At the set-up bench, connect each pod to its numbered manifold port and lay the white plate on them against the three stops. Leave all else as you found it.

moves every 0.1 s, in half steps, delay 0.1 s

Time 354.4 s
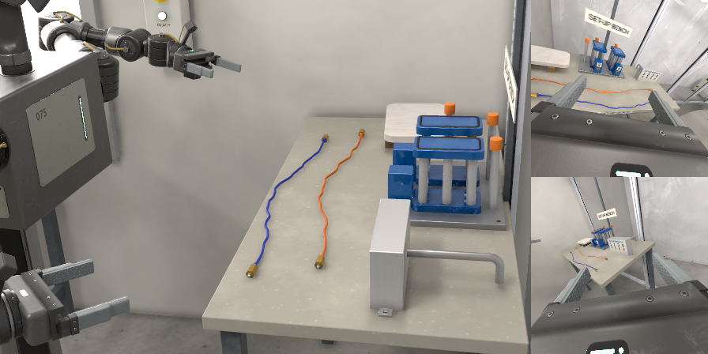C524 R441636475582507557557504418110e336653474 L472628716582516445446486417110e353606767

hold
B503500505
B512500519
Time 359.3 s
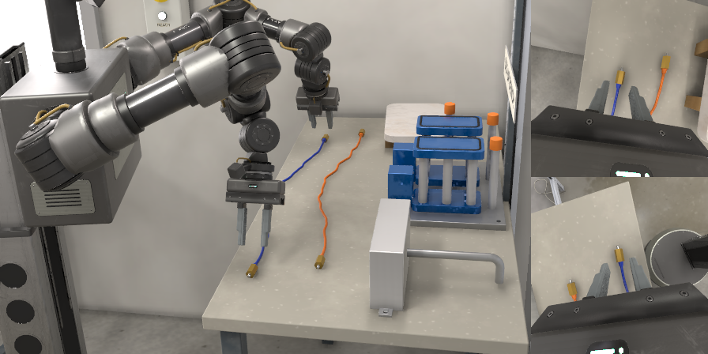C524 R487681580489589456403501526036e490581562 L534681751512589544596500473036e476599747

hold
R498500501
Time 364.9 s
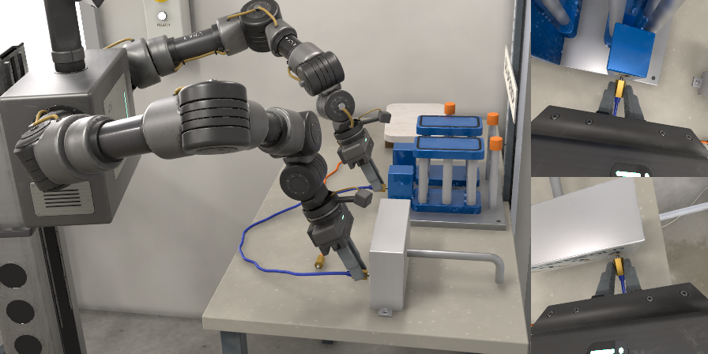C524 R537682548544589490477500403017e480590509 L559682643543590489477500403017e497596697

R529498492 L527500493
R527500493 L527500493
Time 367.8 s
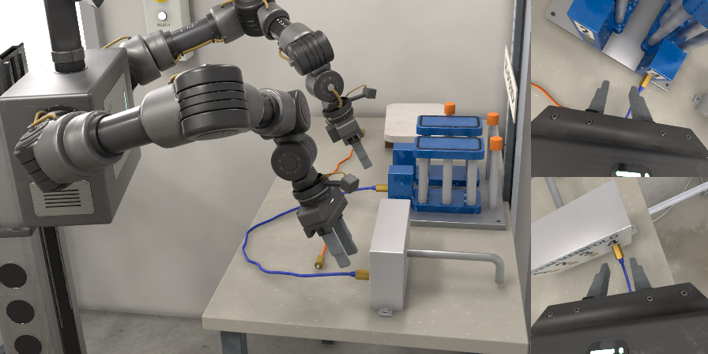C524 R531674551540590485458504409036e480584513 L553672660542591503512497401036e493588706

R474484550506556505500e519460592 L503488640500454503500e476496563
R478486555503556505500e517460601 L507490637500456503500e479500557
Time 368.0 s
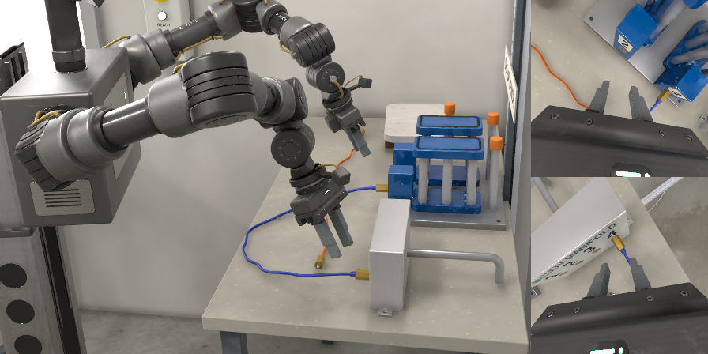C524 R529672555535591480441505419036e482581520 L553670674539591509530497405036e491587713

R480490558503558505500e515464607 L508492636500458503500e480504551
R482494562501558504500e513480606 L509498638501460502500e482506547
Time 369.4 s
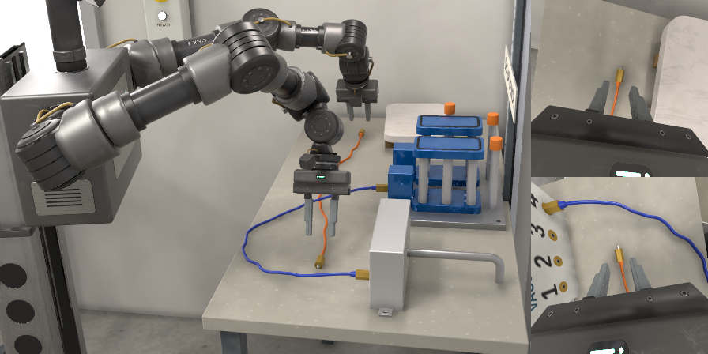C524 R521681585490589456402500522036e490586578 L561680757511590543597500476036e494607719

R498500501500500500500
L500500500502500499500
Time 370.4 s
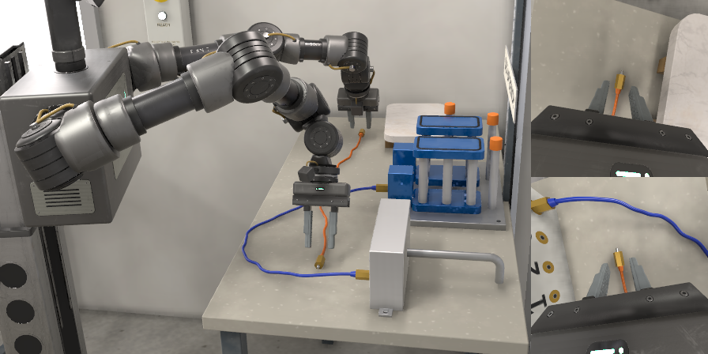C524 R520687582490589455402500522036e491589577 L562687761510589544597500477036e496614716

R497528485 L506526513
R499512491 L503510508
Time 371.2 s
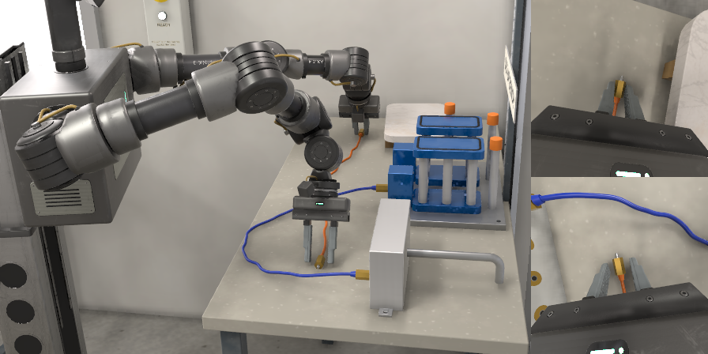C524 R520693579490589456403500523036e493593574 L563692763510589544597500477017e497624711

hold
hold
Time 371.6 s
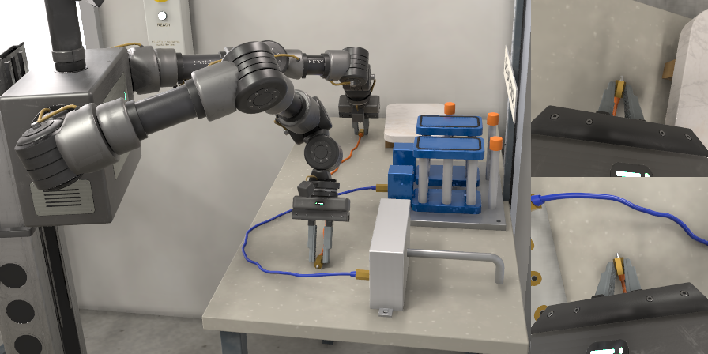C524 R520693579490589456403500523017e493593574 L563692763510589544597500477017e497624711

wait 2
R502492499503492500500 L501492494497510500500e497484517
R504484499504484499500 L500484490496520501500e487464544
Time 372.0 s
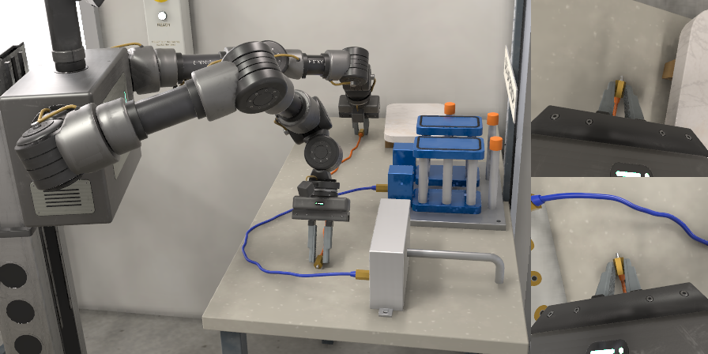C524 R520693579490589456403500523017e493593574 L563692763510589544597500477017e497624711

R506474498506474498500 L501472477494530502500e470436582
R506470501509466499500 L502460464494538502500
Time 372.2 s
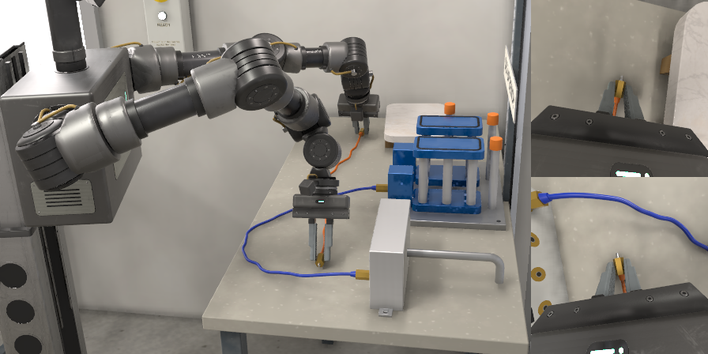C524 R520691579493590457401500516017e493591573 L563691762513590542595500469017e496621715

R509466499509460499500 L502456444494546502500
R512464496510450497500e489456454 L498458418494556502500
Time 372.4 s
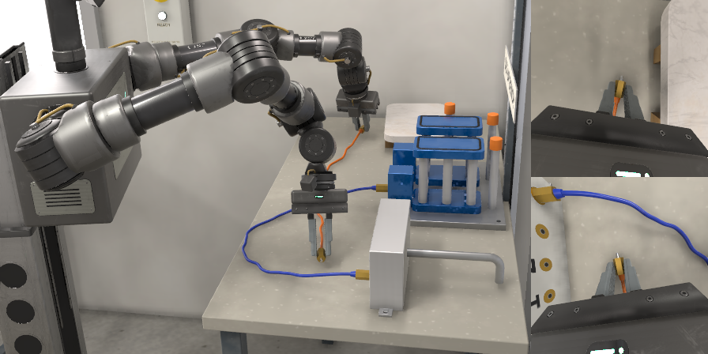C524 R521688579499591459400500504017e492587570 L563687758519590538590500456017e493614724

R515464494510442497500e490460444 L496464390494562502500
R517468493509438496500e491466438 L492472374494562502500
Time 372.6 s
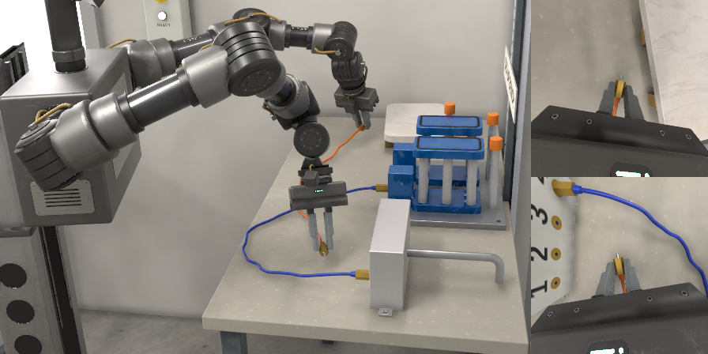C524 R522684579507592462401501486017e491583567 L563683750525591533579500439017e489608732

R517474493507438495500e494480440 L490480368494558502500
R519482492502438496500e494484443 L489488366496556501500
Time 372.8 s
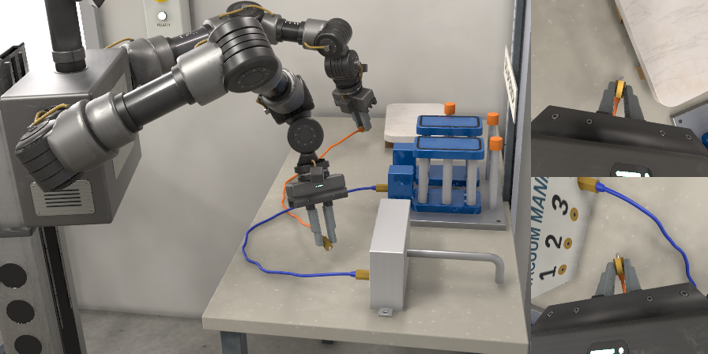C524 R524681578516593467406503465017e490579560 L562680737531592526565499424017e485604736

R520490491499438496500e496492446 L489494366497554500500
R520496491498438494500e498504442 L490498365499554498500
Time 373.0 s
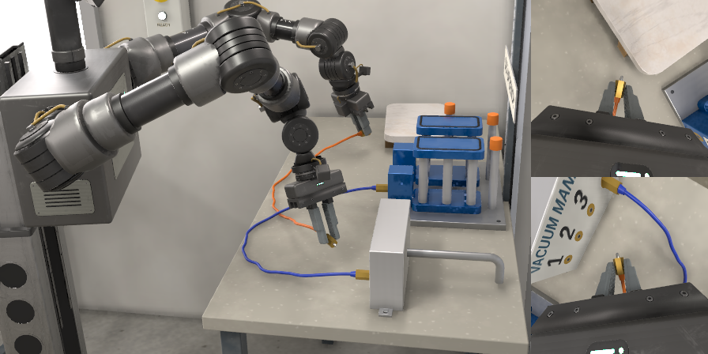C524 R526679577523593472416505446017e489578555 L561679724535592519550498413017e484602737

R522498489497438495500e501514438 L493502365499556498500
R526502489494438495500e503524439 L496504363500558497500
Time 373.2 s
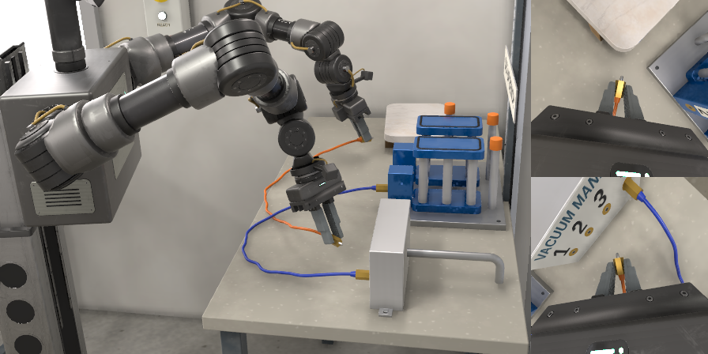C524 R528679577531592477430506429017e489578549 L560679711539591512533498405017e484600737

R529506489491438494500e502522444 L502506368501560494500
R532510490491442494500e503528449 L509512381501562494500
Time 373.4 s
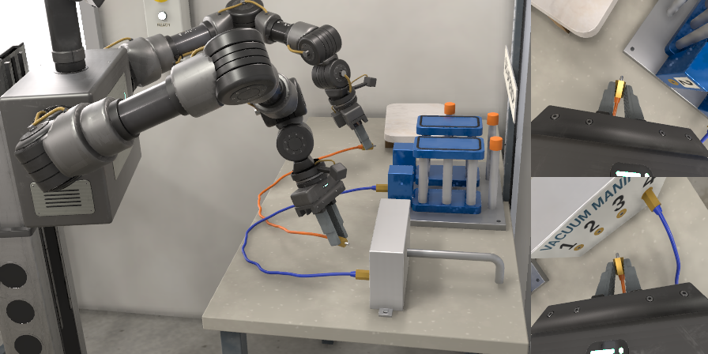C524 R531679575537591482446505416017e489580543 L559679697542591504513499401017e486600734

R535510490491448494500e503532452 L516514401501558494500
R533510491492464496500e503530463 L520512432501540494500
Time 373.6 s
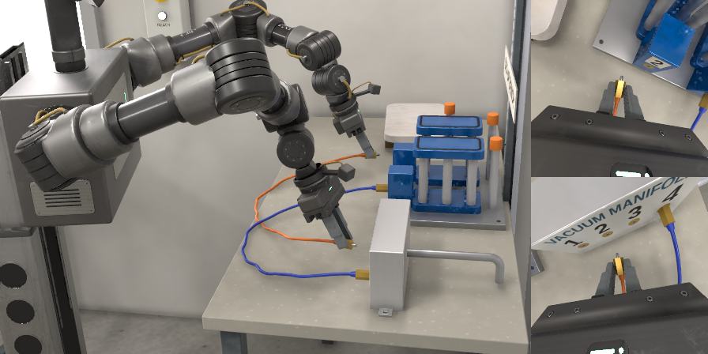C524 R534680574541590486464502407017e489582538 L560680686543590496492499400017e488601731

R527508493496480498500e502518482 L520510459499522496500
R515506497497492500500 L512506482
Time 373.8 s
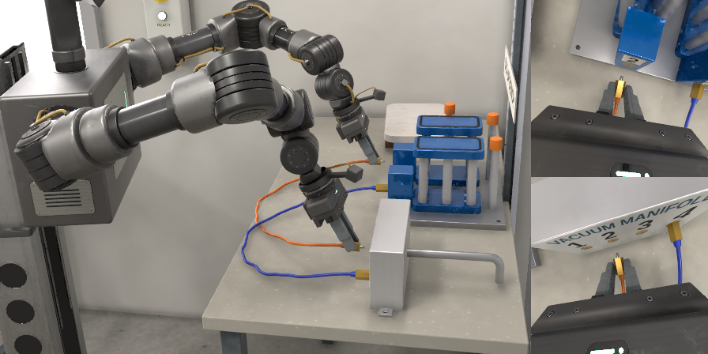C524 R537681573544589489475500403017e489586534 L562681680544589491479500402017e489602728

L504502495500504500500
hold
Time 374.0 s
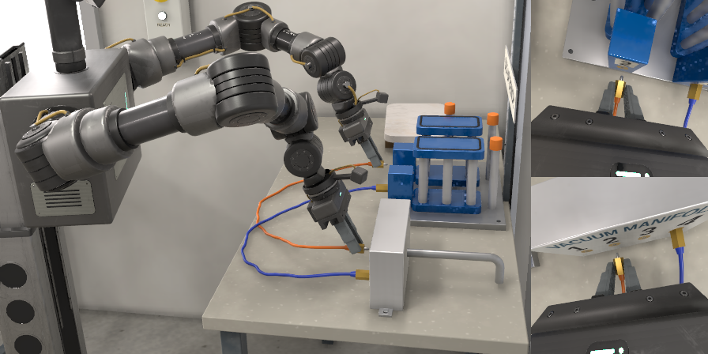C524 R539682573544589489477500403017e490587533 L563682678544589489477500403017e490603727

hold
hold
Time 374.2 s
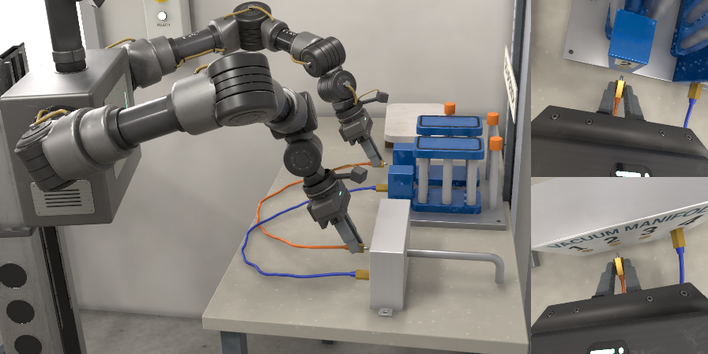C524 R538682573544589489477500403017e490587534 L563682678544589489477500403017e490603726

hold
R509498499500498500500 L507500500
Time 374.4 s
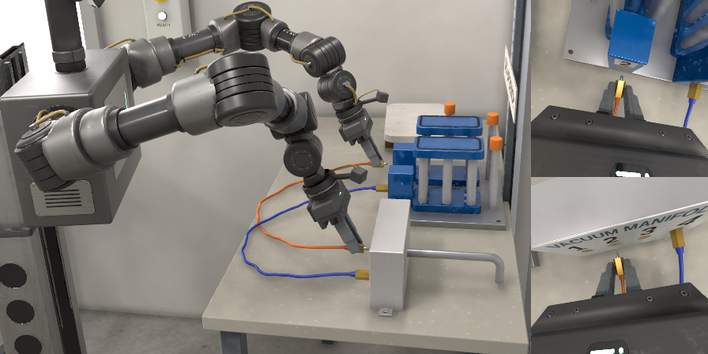C524 R539682573544589489477500403017e490587534 L563682678544589489477500403017e490602726

R515498497 L516498498
R523500494 L521498495
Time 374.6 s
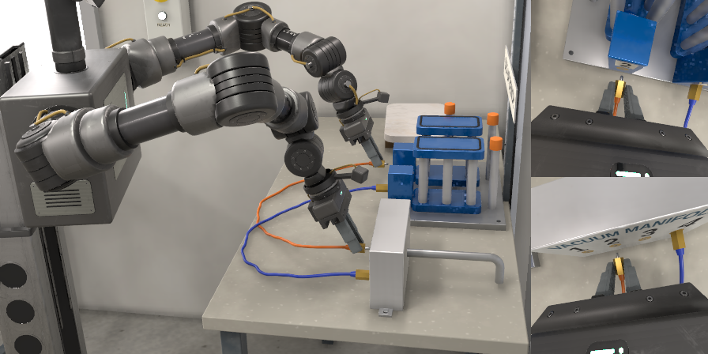C524 R540682573544589489477500403017e490587533 L564682678544589489477500403017e491603726

R525500494 L525498494
R524500495 L523500494
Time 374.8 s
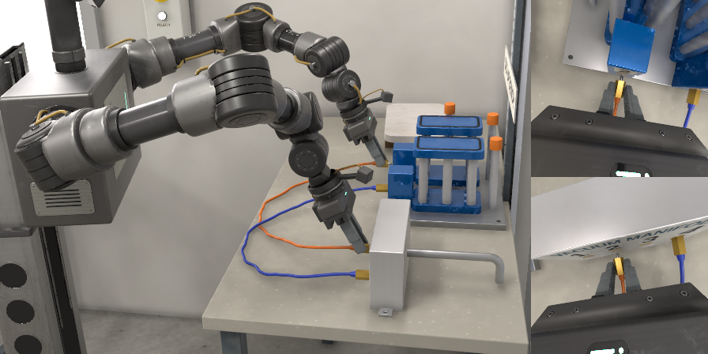C524 R542682572544589489477500403017e490587533 L566682678544589489477500403017e491603724

R523498494 L523498494
R525500494 L527498493
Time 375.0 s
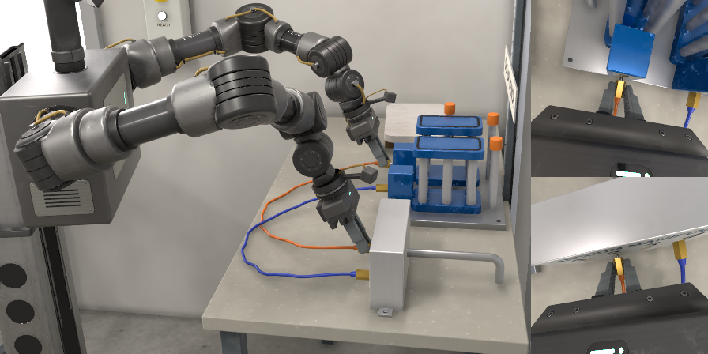C524 R543682572543590490478499403017e490588533 L567682678543590490477500403017e492603722

R530500494 L529498492
L527500493
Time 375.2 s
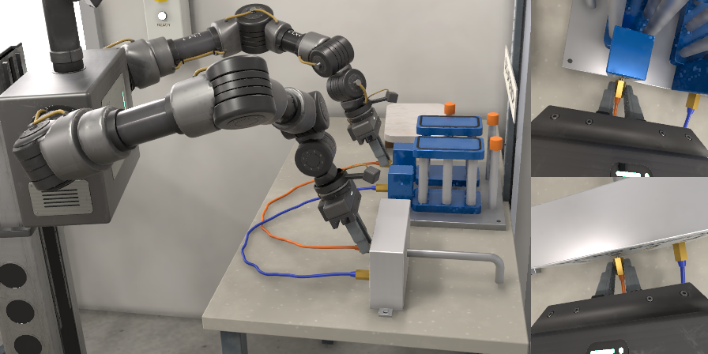C524 R543682572542590490478499402017e490588533 L568682678542590490477500403017e493603721

R525500494
L518500495
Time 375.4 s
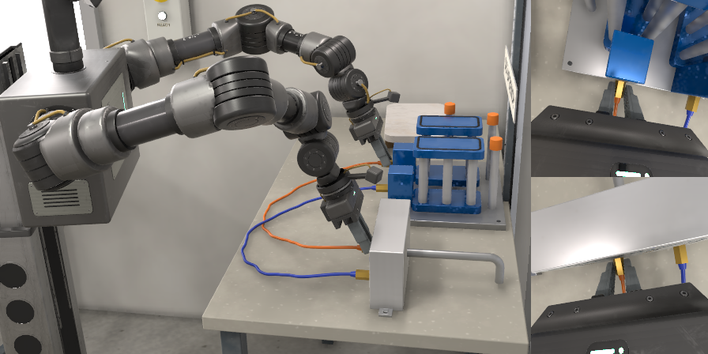C524 R544682572542590490478499403017e490589533 L569682677542590490477500403017e493604719

hold
hold
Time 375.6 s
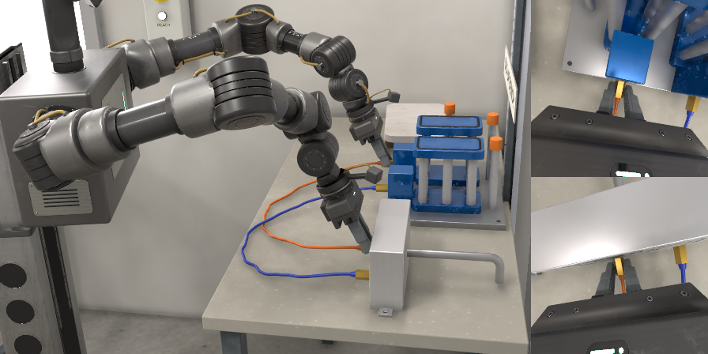C524 R544682572542590490478499403017e490589533 L569682677542590490477500403017e493604719

R512500496 L512500496
R504500499 L505498497
R497500500 L497498500
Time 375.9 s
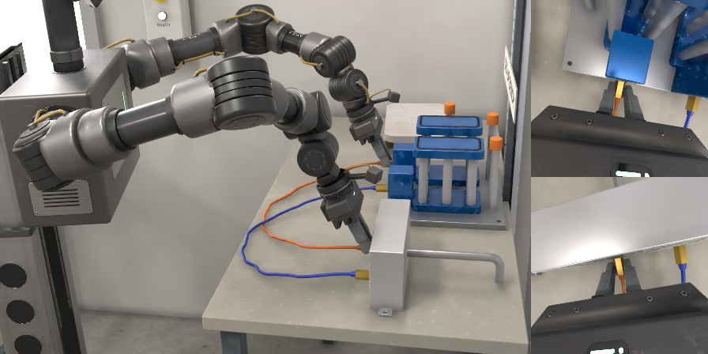C524 R544682572543590490478499403017e490589533 L569682677542590490477500403017e493604720

R491500501 L493498500
L490498500
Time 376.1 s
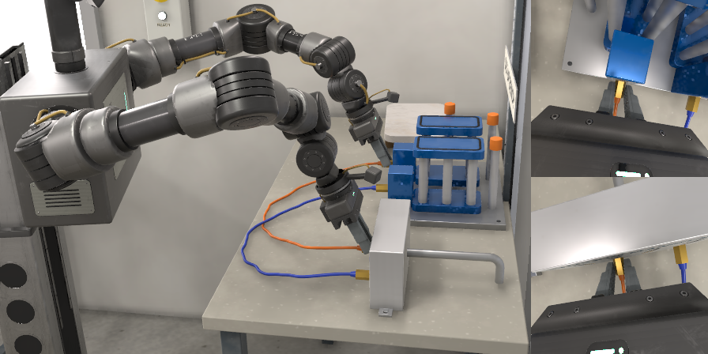C524 R544682572544589489477500403017e490588533 L569682677543590490477500403017e493603721

R491498501
hold
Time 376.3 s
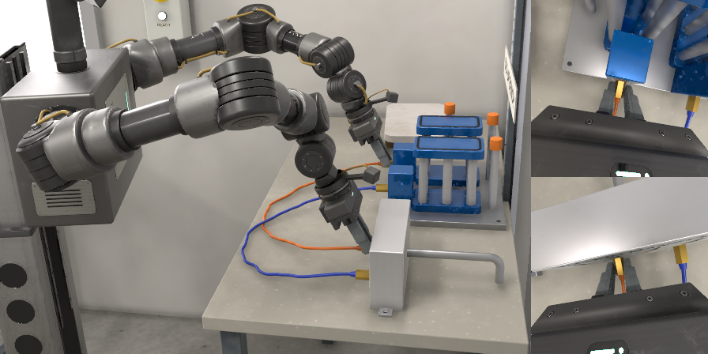C524 R544682572545589489477500403017e490588533 L569682677544589489477500403017e492603723

hold
R493498500501500502519 L494498499500500500519
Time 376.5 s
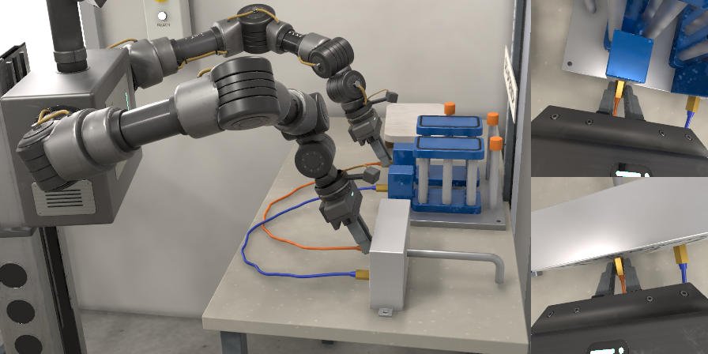C524 R544682572545589489477500403017e490588533 L569682677545589489477500403017e492603723

R496498501
L496498501
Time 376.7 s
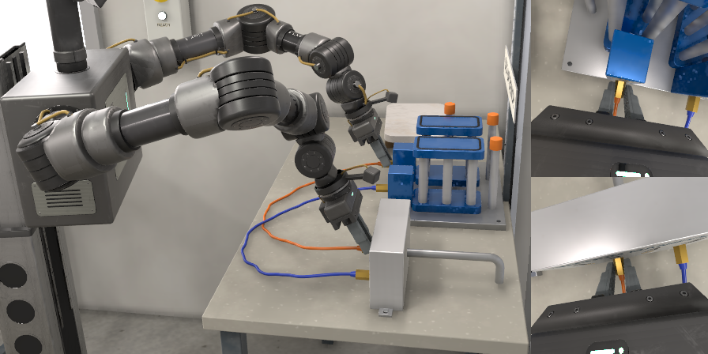C524 R544682572545589489477500403017e490588533 L569682677545589489477500403019e492603723

hold
R500502500
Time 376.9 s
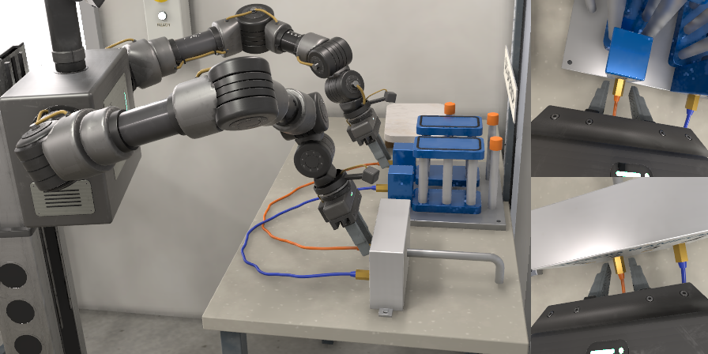C524 R544682572545589490477500403036e490588533 L568681677545589489477500403036e492603723

R500502500 L500500500
R498498501 L493488500
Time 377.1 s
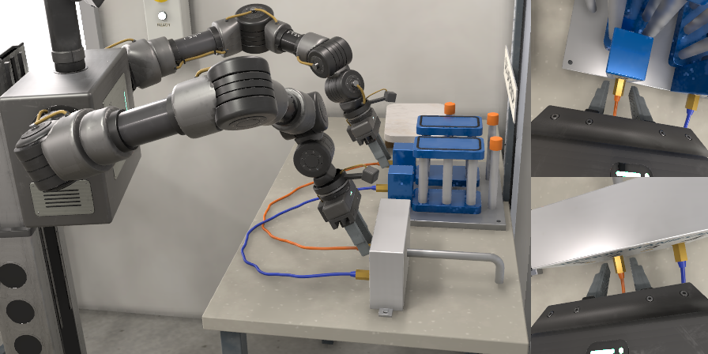C524 R544682572544589490477500403036e490588533 L568682677545589489477500403036e492603723

R496492501 L483474504497498500531
R491486501 L473462517489484491500
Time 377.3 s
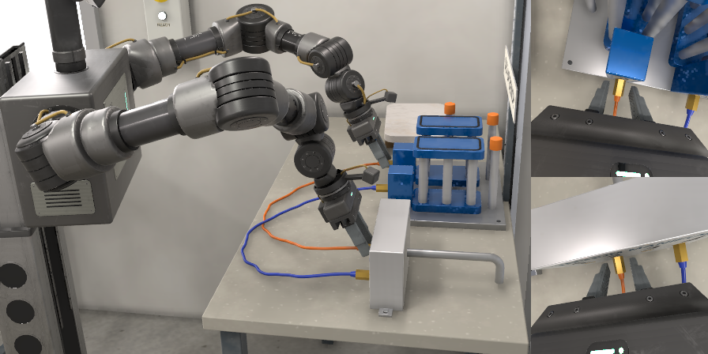C524 R544682572544589490477500403036e490588533 L568681677545589489477500403036e492603723

R487482502 L466458531477466482500
R485476506 L466462553465454475500
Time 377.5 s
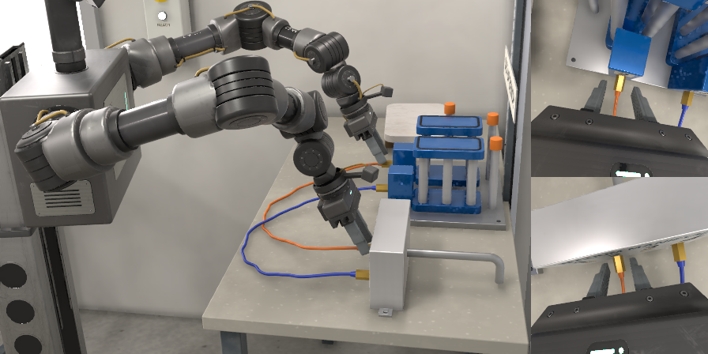C524 R543681572544589490477500403036e490587533 L566678678547588489481498402052e490601727

R482470505 L472468574459452473500
R477464506 L476476598455452471500
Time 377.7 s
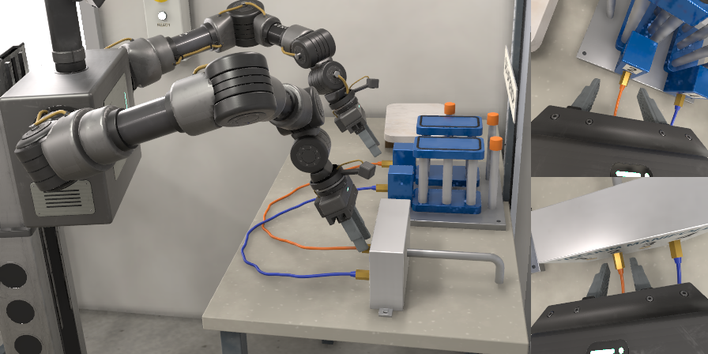C524 R542679572544589490477500403036e489586532 L562673683556582487495488401067e485602737

R473462507 L481482609454454469500
R470460506 L487486617452460470500
